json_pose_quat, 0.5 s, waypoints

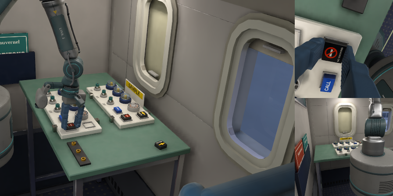R 350 -179 40, -12 0 -99, -99 0 12, 35. Base. Camera -17 -1403 755, 47 78 -41, 88 -47 9
{"arm": {"position": [0.350, -0.179, 0.040], "rotation": [0.041, 0.705, -0.707, -0.043], "gripper": 0.035}, "base": [0.000, 0.000, 0.000]}

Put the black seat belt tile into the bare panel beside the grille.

{"arm": {"position": [0.347, -0.179, 0.040], "gripper": 0.050}, "base": [0.000, 0.000, -0.001]}
